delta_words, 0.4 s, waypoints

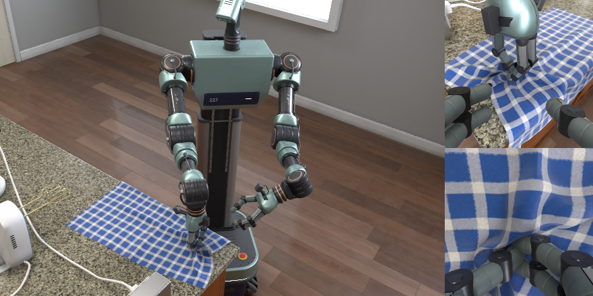R -25 1126 1086, 3 100 7, 42 -7 90, 0, tips 0 -3 144, 12 1 146, -12 -1 146. L 104 1037 1121, -85 50 -17, -19 0 98, 50, tips 0 34 145, 12 -33 147, -12 -33 147. Camera 2061, 3 56 83, 100 -6 0

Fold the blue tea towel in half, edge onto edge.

R right 1 up 15 away 1 tipaway 0 open 44t500470501i500529500m500532500 L right 0 open 1t500500500i500500500m500500500
